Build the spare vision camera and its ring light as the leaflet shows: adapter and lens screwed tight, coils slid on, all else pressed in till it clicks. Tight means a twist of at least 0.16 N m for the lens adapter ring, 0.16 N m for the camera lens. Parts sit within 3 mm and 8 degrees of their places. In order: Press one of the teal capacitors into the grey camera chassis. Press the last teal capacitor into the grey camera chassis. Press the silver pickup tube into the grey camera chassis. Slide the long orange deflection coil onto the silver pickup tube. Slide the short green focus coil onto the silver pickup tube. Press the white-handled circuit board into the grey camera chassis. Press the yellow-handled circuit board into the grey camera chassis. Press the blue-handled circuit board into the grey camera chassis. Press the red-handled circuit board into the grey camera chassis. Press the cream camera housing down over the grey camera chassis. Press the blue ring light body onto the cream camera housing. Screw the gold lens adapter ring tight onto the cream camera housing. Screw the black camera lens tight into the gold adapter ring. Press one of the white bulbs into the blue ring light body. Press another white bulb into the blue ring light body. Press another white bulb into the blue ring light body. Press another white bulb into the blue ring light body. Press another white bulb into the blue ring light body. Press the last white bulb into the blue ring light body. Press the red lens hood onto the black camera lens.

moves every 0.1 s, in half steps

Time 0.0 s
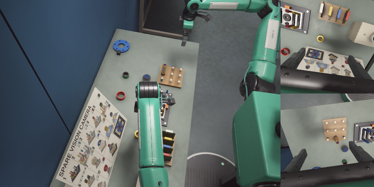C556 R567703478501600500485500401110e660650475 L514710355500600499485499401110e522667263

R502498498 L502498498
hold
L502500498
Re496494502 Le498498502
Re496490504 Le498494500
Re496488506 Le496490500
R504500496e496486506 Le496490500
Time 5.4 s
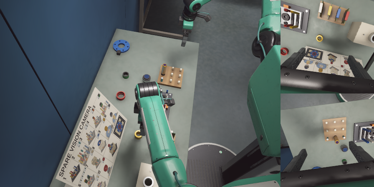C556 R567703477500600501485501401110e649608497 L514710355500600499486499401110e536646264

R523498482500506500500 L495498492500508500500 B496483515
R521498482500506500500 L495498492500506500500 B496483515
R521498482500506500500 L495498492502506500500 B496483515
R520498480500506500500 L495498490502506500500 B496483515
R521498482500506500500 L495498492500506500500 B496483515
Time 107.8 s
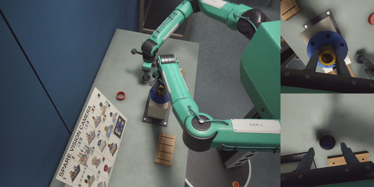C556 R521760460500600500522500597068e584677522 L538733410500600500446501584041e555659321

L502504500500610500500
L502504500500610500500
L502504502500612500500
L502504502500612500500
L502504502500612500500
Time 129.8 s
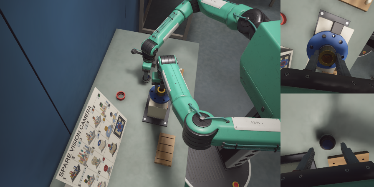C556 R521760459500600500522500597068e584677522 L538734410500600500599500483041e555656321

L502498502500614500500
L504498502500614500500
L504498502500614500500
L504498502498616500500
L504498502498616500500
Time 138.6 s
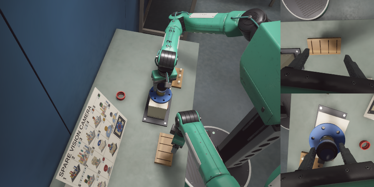C556 R536728410500600500403500477060e561693497 L552734342500600500458500409090e573648256

hold
R504498500500494500500
R504498498500454500500
R502498498500412500500
R502498500500392500500
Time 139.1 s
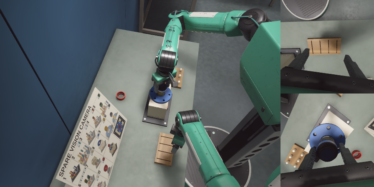C556 R536727410500600500421500439060e561691497 L552734342500600500458500409090e573648256

R502498500500388500500e488472505
R502498500500388500500
R502496500500388500500
R504498498500390500500
R504498500500388500500
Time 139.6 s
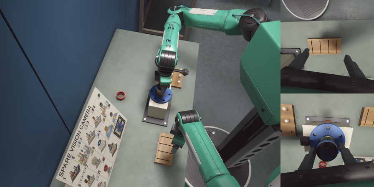C556 R537728410500600501511501401060e559685499 L552734342500600500458500409090e573648256

R502498500500388500500
R502498500500388500500
R502498500500388500500e490478501
R502498498500388500500
R502498498500388500500
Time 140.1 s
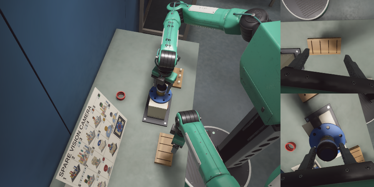C556 R536727410500600500591500459060e557680500 L552734342500600500458500409090e573648256

R502498500500388500500
R504498500500390500500
R504498498500390500500
R502498498500390500500e492482499
R502498500500388500500
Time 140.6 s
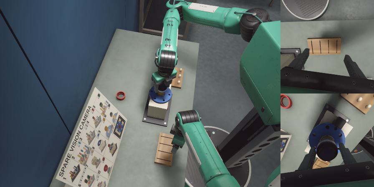C556 R536727410501600501582499557060e556676500 L552734342500600500458500409090e573648256

R502498500500388502500
R504498500500388500500
R502498500500388500500
R502498500500390500500
R502498500500388500500e494484498
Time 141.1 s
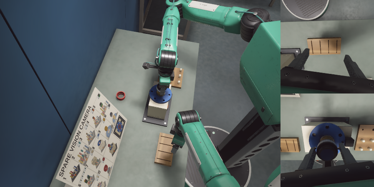C556 R536728410500600501494499600060e555672501 L552734342500600500458500409090e573648256

R502496498500388500500
R502498498500388500500
R502498498500396500500
R504498500500434500500
R504498500500474500500
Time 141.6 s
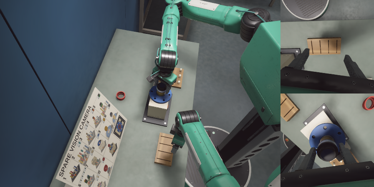C556 R537727410500600501424500564060e554669501 L552734342500600500458500409090e573648256

hold
R502498500500500500460
R502498500500500500460
R502498498500500500460
R502498498500500500490
R502498498500500500490
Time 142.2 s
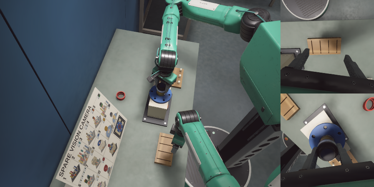C556 R536727410500600501423500564048e554669501 L552734342500600500458500409090e573648256

R502498498500500500490
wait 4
R502498498500546500500e498500498
R502498498500592502500
R502498498500610502500
R502498498500612500500
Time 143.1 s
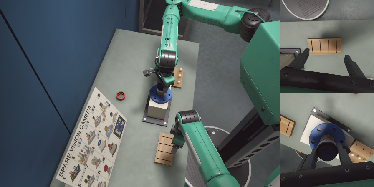C556 R536727410501600501465499594048e554670501 L552734342500600500458500409090e573648256

R502498498500612502500
R502498498500612502500
R502498498500610502500
R502498500500610502500e502510498
R502498500500610502500
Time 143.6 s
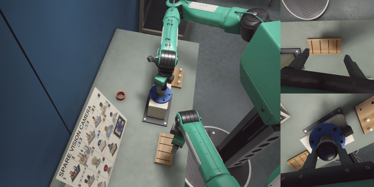C556 R536727410500600500562499578048e555674501 L552734342500600500458500409090e573648256

R502498500500610500500
R502498500500610500500
R502498500502612502500
R502498500502612500500
R502498500500612500500e502512496
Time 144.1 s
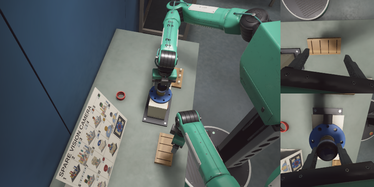C556 R536728410501600500599499488048e557679500 L552734342500600500458500409090e573648256

R502498500502612502500
R504498500502610500500
R504498500500612500500
R504498500500612500500
R504498500502610500500
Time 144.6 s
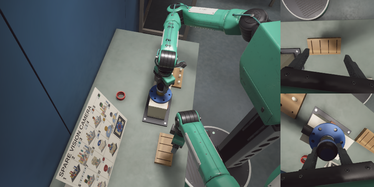C556 R536728410500600500541500409048e558683500 L552734342500600500458500409090e573648256

R504498500502610500500e501516492
R504498500500612500500
R504498500500610500500
R504498500502612500500
R504498500500610500500
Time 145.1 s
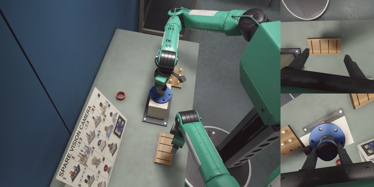C556 R536728410500600500444500417048e560688498 L552734342500600500458500409090e573648256

R504498498500610500500
R504496498502604500500e503520492
R504496498500566500500
hold
hold
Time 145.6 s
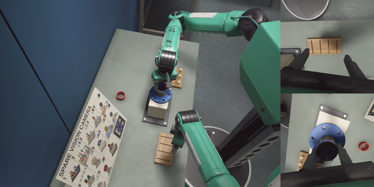C556 R536728410500600500404500473048e561692497 L552734342500600500458500409090e573648256

hold
R504496498500500500512
hold
hold
R502498500
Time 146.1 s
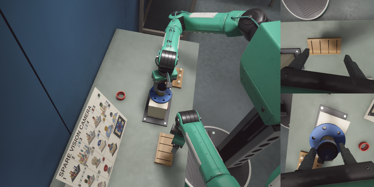C556 R537727410500600500404500473060e561692497 L552734342500600500458500409090e573648256

R500500500500476500500
R502500500500432500500
R502498500500400500500
R502498500500390500500
R502498500502390500500e488474505
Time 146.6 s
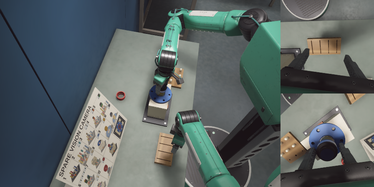C556 R536728410500600500446500416060e560689498 L552734342500600500458500409090e573648256

R504498500502390500500
R502498498500390500500
R502498498500388500500
R502496500500388500500
R504498500500388498500
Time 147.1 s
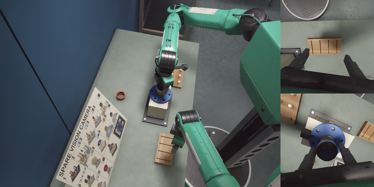C556 R536727410500600501544501410060e558683499 L552734342500600500458500409090e573648256

R502498500500390500500
R502498500500390500500e490478501
R502498500500388500500
R502498500500388500500
R504498498500388500500
